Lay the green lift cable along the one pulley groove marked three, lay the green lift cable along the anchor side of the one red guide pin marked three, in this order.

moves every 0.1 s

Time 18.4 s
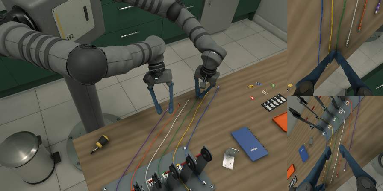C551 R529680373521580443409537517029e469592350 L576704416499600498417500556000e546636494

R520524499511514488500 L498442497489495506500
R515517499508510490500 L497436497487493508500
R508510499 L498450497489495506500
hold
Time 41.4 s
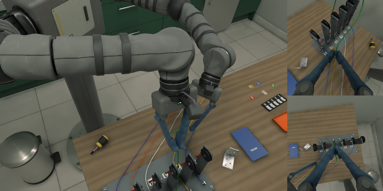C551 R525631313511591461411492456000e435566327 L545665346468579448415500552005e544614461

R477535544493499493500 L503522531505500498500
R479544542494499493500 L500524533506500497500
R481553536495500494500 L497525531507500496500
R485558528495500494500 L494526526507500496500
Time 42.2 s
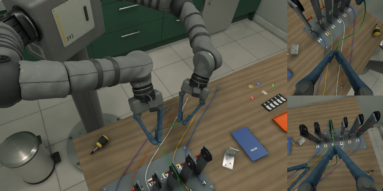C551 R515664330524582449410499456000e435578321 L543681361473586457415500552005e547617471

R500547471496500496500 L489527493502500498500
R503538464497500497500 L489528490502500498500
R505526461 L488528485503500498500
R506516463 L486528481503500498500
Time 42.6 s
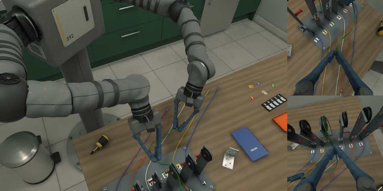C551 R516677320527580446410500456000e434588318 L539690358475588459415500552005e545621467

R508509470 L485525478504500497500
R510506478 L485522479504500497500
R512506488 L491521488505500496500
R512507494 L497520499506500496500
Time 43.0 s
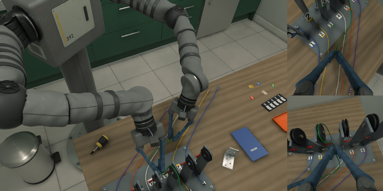C551 R518680312527579446410500456000e432591317 L534698352477590463415500552005e540623457

R511508500 L503520508508501495500
R508508504 L505518512509502494500
R505506507499500499500 L505516512508502495500
R503505511 L505514510
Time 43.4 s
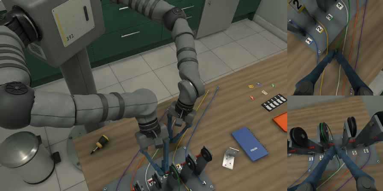C551 R521682312527579445410500456000e435593318 L535704355482594472416500554005e539623454

R503504514 L504512509
R504504514 L503511507
R503503510
hold
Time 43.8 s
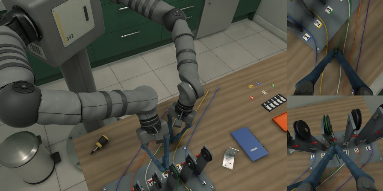C551 R523684316528579445410500456000e438594320 L536707357483595474416500554005e539624454

hold
hold
R500501501500500500518 L500500500500500500514
hold
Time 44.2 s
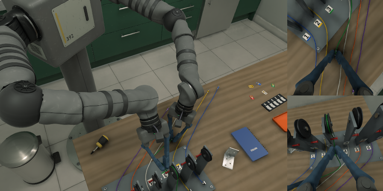C551 R523684317528579445410500456000e438594320 L537708357483595474416500554005e539624455

hold
R500500500 L500500500
hold
hold
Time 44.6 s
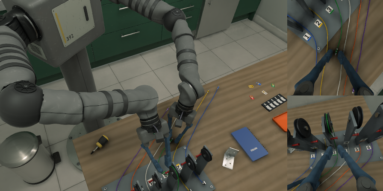C551 R523684317528579445410500456018e438594320 L537707357483595474416500554020e539624454

R499497501 L500499501
R495485507e497485501 L502487504
R489470515 L505472508
R483454522 L508455512
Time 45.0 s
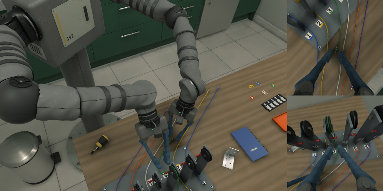C551 R521678320528579445410501455018e438590320 L538702359483595474416500554020e540622456

R479443527 L509446515
R477438529500500501500 L510441516
R477439529 L509442516
R483455521 L507458512
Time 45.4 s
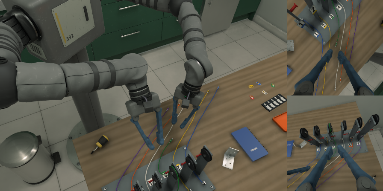C551 R514659329528578445411501455018e433577321 L541684363484595473416501554020e545611463

hold
hold
L500497501
R500499501
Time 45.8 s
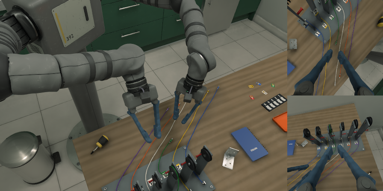C551 R512655331528579445411500455018e431573322 L541680365483595474416500554020e545608464

hold
hold
hold
hold
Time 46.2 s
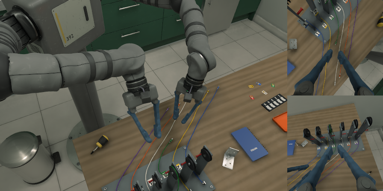C551 R512655331527579445411500455018e431573322 L541680365483595474416500554020e546608464

hold
hold
hold
hold
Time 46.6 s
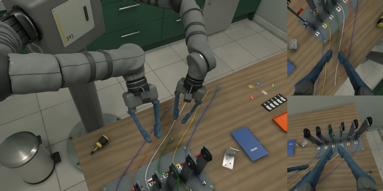C551 R512655331527579445410500455018e431573322 L541680365483595474416500554020e546608464

hold
hold
hold
hold
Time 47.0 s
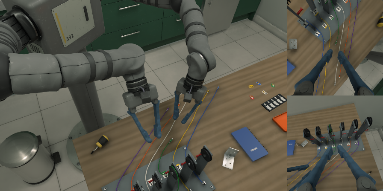C551 R512655331527579445410500455018e431573322 L541680365483595474416500554020e546608464

hold
hold
hold
hold
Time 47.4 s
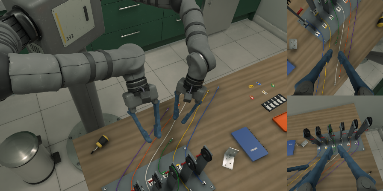C551 R512655331527579445410500455018e431573322 L541680365483595474416500554020e546608464

hold
hold
hold
hold
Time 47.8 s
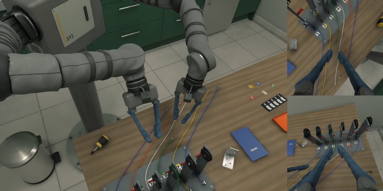C551 R512655331527579445410500455018e431573322 L541680365483595474416500554020e546608464

done
